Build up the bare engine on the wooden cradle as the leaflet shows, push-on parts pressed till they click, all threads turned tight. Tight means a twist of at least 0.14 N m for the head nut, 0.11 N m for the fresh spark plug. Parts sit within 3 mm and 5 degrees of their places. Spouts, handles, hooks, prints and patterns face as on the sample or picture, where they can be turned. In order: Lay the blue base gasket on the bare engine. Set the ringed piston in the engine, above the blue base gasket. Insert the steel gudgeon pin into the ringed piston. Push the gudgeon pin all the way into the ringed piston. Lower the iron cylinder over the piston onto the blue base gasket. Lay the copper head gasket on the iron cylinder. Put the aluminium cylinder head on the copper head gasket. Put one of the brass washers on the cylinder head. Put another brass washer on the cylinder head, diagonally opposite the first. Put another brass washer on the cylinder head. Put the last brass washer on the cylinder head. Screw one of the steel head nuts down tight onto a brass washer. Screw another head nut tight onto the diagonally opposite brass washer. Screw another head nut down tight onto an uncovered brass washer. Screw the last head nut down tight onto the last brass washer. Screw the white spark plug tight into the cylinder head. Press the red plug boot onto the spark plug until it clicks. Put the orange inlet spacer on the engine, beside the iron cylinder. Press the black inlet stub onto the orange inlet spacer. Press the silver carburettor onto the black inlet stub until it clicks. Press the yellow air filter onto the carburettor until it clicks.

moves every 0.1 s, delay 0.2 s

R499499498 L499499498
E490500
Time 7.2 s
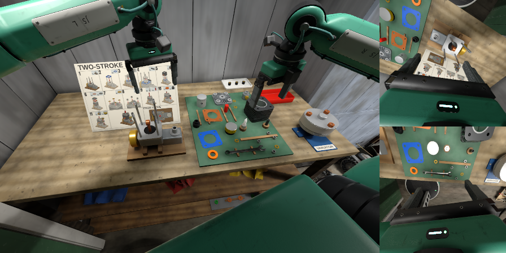C547 R565576349501600499592500540110e643544306 L475565354500600500409500460110e405525294 E477546

E466500
R500499499 L500499499 E432500
E400500
E380500
E377500
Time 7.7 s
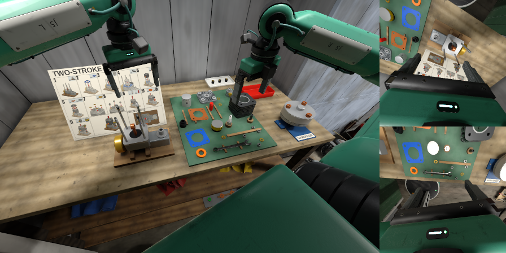C547 R545576357501600499584500554110e629544327 L455565348500600500416500446110e396525278 E468546

E393500
E425500
hold
hold
hold
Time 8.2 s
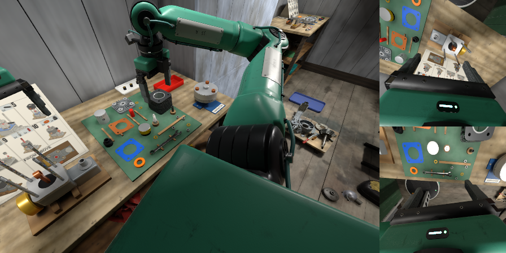C547 R469576360501600500542500591110e557544380 L398565305500600500458500409110e386525213 E435546

hold
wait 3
B500498499
B500491497
B499482494
B498473491
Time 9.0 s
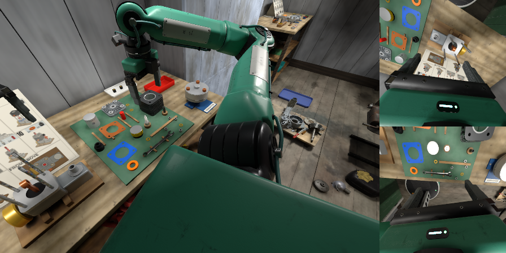C547 R467576359501600500540500591110e554544381 L397565302500600500460500408110e387525211 E434546

B498465488
L502499500 B497457485
B497450483
R501499499 B496444481
B496439479
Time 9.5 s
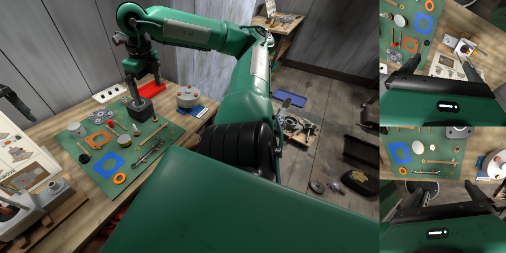C547 R467576359501600500540500591110e556544384 L397565303501600500460501408110e388525215 E434546

B495435477
B495432476
B495430476
B495429476
B495430476
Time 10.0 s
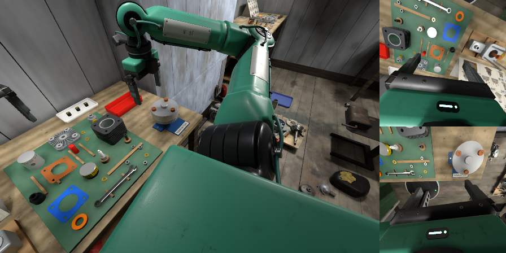C547 R467576359501600500540500591110e557544384 L397565303500600500460500408110e388525216 E434546

B495432476
B496436477
B496440479
B496445481
B497451483
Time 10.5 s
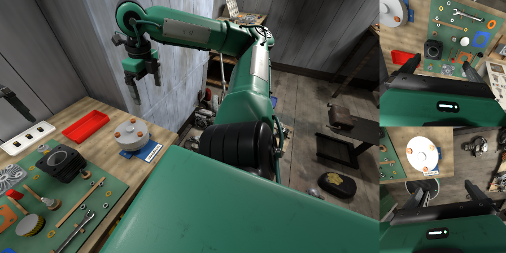C547 R467576359501600500540500591110e556544383 L397565302500600500460500408110e387525214 E434546

B498458485
B498466488
B498475491
B499484494
hold
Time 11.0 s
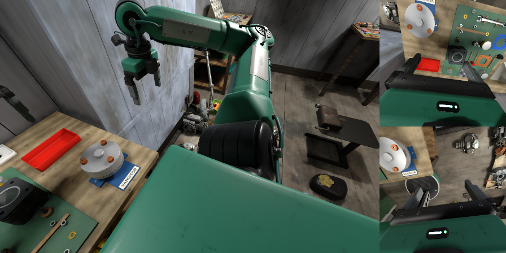C547 R467576358501600500540500591110e554543381 L396565302500600500460500408110e386525211 E434546

hold
hold
hold
hold
L502499500
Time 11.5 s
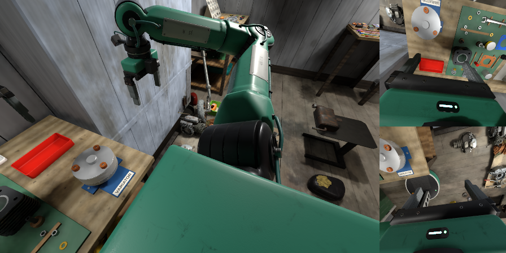C547 R467576359501600500540500592110e554544382 L396565302501600500460501408110e387525211 E434546

E512500
E534500
E566500
E598500
E626500
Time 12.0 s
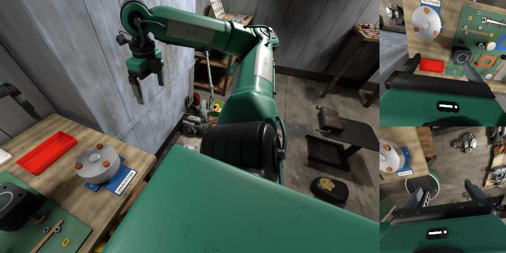C547 R476576361501600500547500588110e564544377 L402565309500600500454500411110e385525219 E438546

E647500
E661500
E665500
E661500
L499499499 E647500
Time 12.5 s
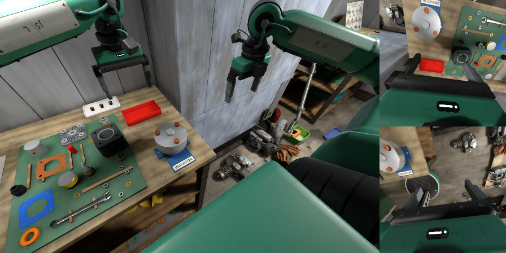C547 R556576352501600499589500546110e638544315 L466565352500600500411500453110e401525287 E473546

E625500
E595500
E561500
hold
hold
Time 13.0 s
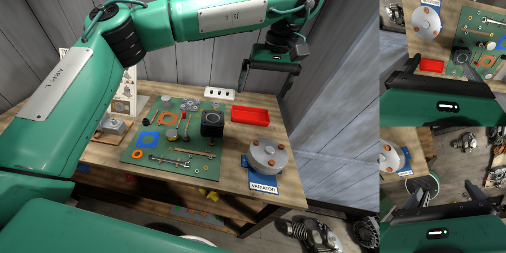C547 R628576278500600499596500470110e660544195 L564565342500600500404500529110e472525341 E518546

hold
hold
hold
hold
L489495502
L478492504500499500500
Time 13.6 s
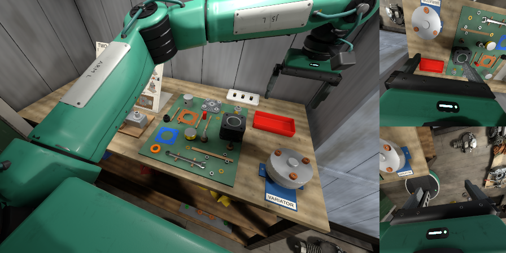C547 R631576269500600499593500463110e657544183 L572565337500600500407500536110e480525343 E522546

L464498508
L455509511500499500500
L450517513500498500500
L450520512
L452522511500499500500
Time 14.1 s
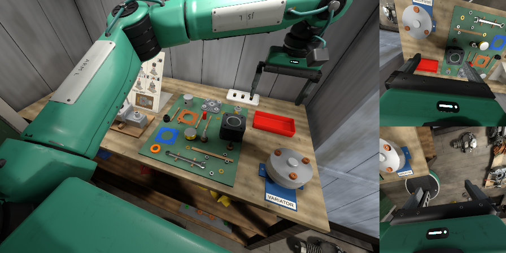C547 R631576269500600499593500463110e657544183 L559565340500600500406500535110e467526348 E522546

L452523511500499500500e454514507
L452524512500498500500e453515505
L453525512e455515502
L454527511
L454527511500499501493
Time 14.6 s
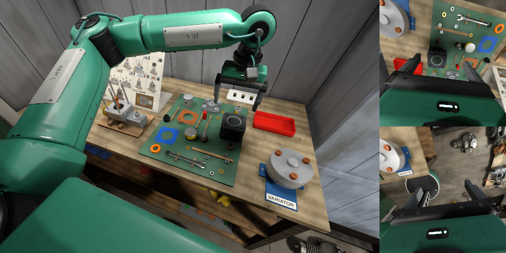C547 R632576269500600499593500463110e657544183 L532579347501600500405501532110e437535352 E522546

L454527511500498501500
L454528511500498500500
L455529511
L456530511500499500500e460517489
L457531511500498500500e462515487
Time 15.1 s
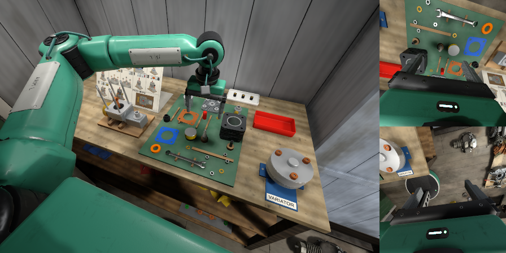C547 R632576269500600499593500463110e657544183 L511592352500600500405500530103e418542350 E522546

L457531510500498500500e463516485
L458533510e465517484
L459534510500499500500e468514483
L463534509500498500500
L469533507
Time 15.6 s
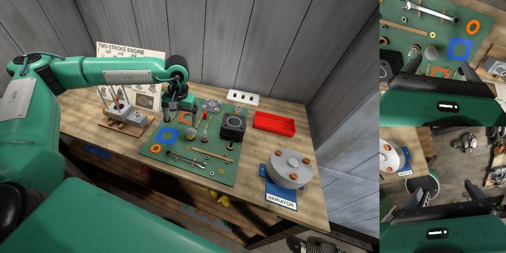C547 R632576269500600499593500463110e658544183 L487611359501600500404501528103e394553341 E522546

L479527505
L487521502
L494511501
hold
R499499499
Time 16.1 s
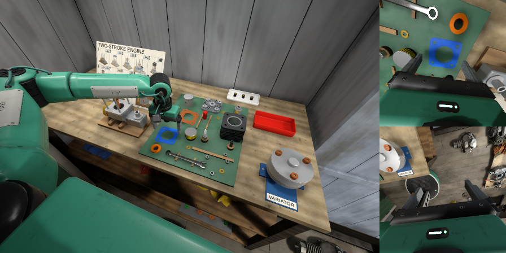C547 R632575269500600499593500463110e658544183 L476624362501600500403501526103e387557336 E522546

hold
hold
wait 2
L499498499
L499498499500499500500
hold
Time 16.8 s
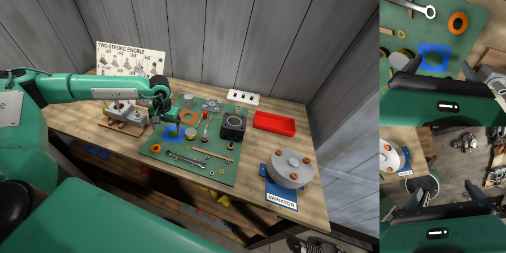C547 R632576269500600499593500463110e658544183 L475625362501600500403501526103e387557336 E522546

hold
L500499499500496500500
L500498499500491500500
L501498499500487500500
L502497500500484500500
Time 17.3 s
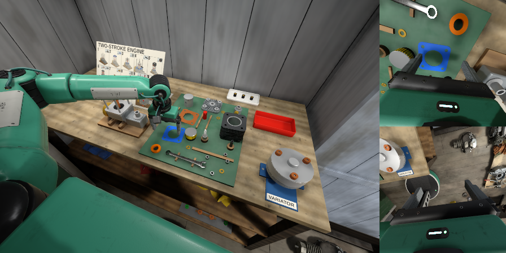C547 R632576269500600499593500463110e658544183 L475625362501600500402501519103e387557336 E522546

L502498500500482500500
L502498500500481500500
L502498500500481500500
L503498500500481500500
L503499500500482500500
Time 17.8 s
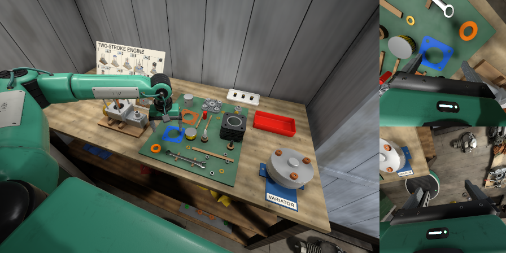C547 R632576269500600499593500463110e658544183 L477624362500600500401500487103e388558337 E522546

L503499500501482500500e504497503
L502499501501481500500
L502499501500481500500
L503500500500481500500
L503500500500482500500
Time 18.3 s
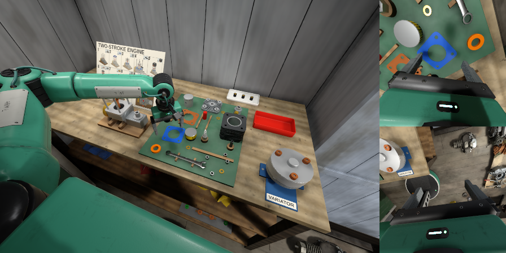C547 R632576269500600499593500463110e658544183 L478624363500600500411500455103e390557338 E522546

L503500500500482500500
L503500501500482500500
L503500500500481500500
L502500500500481500500
L502500500500481500500
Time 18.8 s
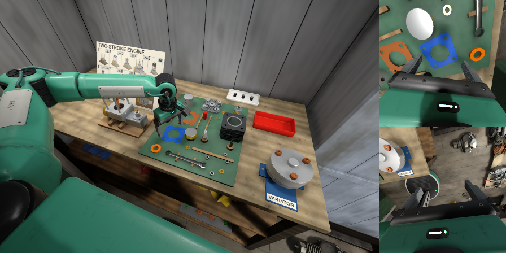C547 R632576269500600499593500463110e658544183 L480624363500600500431500428103e391558339 E522546

L503500500501482499500
L503500500501482499500e503498502
L502501500500482500500
L502501501500482500500
L501502500500484500500
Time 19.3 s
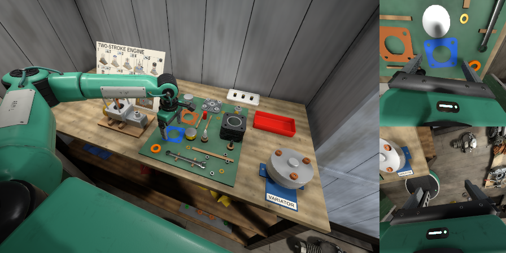C547 R632576269500600499593500463110e658544183 L482624363501600501455501411103e392558340 E522546

L500501500500487500500
L500501499500491500500
hold
L499499499500499500500
L499499500
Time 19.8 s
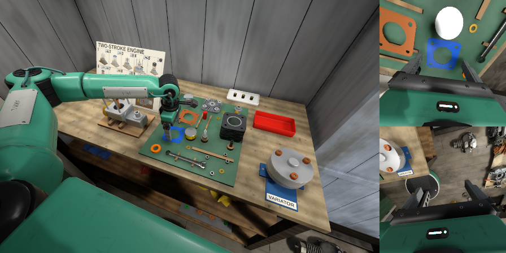C547 R632576269500600499593500463110e658544183 L483625364500600500478500403103e393559341 E522546

hold
L499501500
L499506500
L499511500
L499513500
L499512499
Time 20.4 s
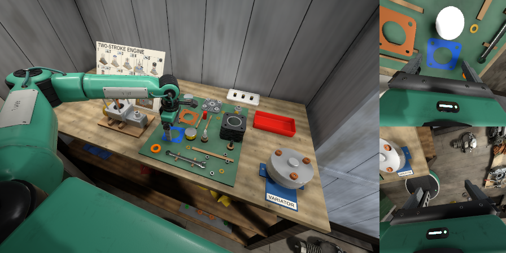C547 R632576269500600499593500463110e658544183 L482627364500600500478500403103e394560341 E522546

L499511499
L499508499
L500504499
hold
hold
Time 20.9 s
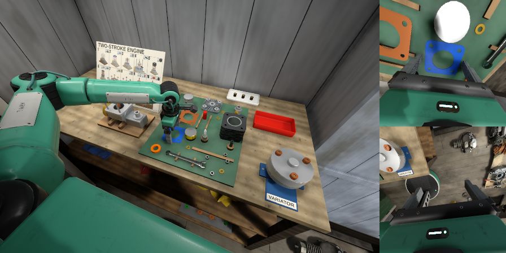C547 R632576269500600499593500463110e658544183 L482632364500600500478500403103e394562341 E522546

L499503499500500499494
hold
L499503499500499500494
L500503500500500500494
L500503500500500500494
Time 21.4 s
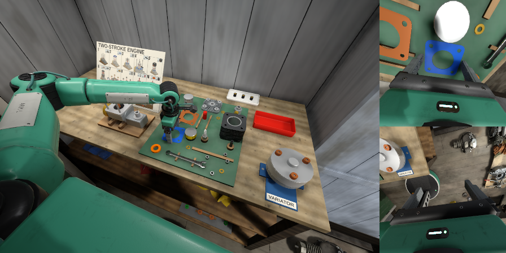C547 R632576269500600499593500463110e658544184 L482632364500600500478500402094e394562341 E522546

hold
hold
L498503499500500500494
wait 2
L499490499
L498477499
L493461502e493482497
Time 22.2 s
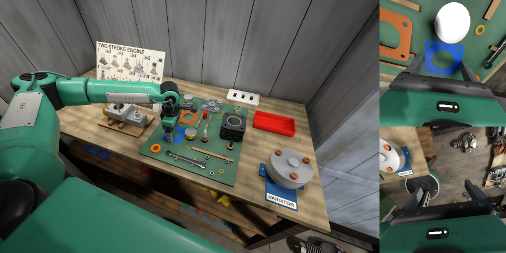C547 R632576269500600499593500463110e658544183 L483631364500600500478500402091e394561341 E522546

L486452504500502500500
L478449507
L471452509500502500500
L466456512500502500500
L463458513500503500500
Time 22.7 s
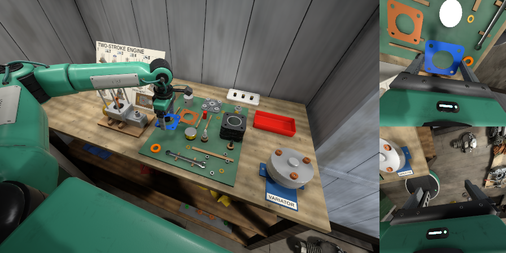C547 R632575269500600499593500463110e657544183 L476611366501600500476500403091e389554338 E522546

L462459514
L461461514500502500500e483488484
L459463515500502501500
L458465515500503501500
L456467515
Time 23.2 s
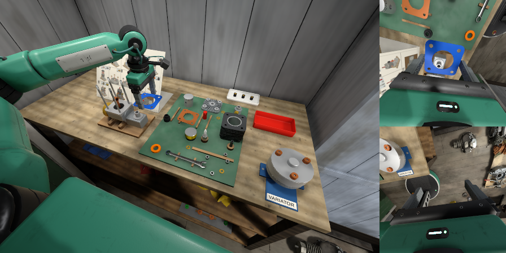C547 R632576269500600499593500463110e658544183 L455588374501600500471501404091e376548326 E522546

L455468516500502500500
L454471517500502500500
L453475517500503500500
L453485517
L456496515501502501500
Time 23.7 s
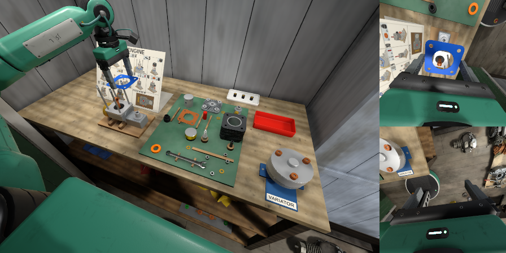C547 R632576269500600499593500463110e658544183 L434574382501600500468500405091e370547321 E522546

L470507510
L484514505
L495512502
hold
L500499499500501500500
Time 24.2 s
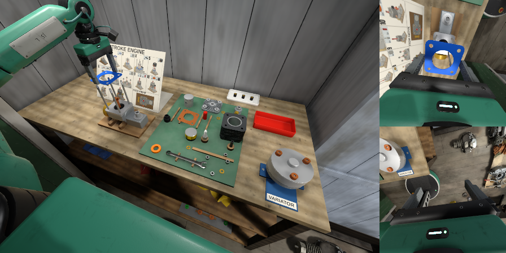C547 R632576269500600499593500463110e658544183 L418576388501600500465501406091e366549316 E522546

hold
hold
L500500499
L501502499
L501504498500499500500
L501505498
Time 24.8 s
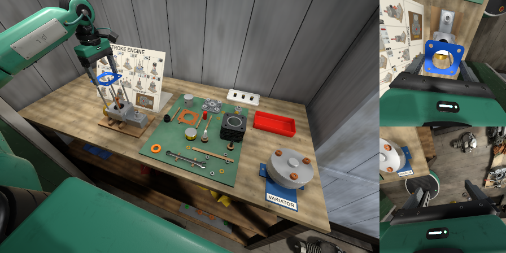C547 R632576269500600499593500463110e658544183 L418576388501600500464500407091e366549316 E522546

L500505498
L500505498
L500505498
L500505498
L500505499
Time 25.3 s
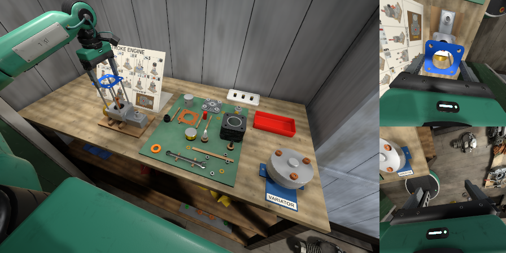C547 R632576269500600499593500463110e658544183 L418579388501600500465500406091e366550315 E522546

L500505499
L500505499
L500505499
hold
hold
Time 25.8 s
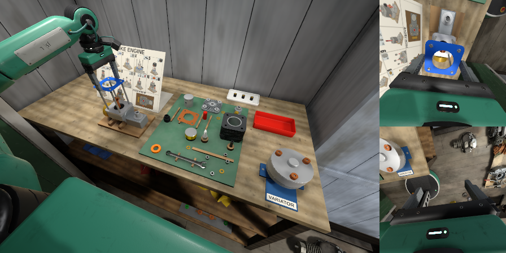C547 R632576269500600499593500463110e658544183 L418582387501600500465500406091e365551315 E522546

hold
L500509499
L500519499e498501497
L500527499e497502496
L500528499
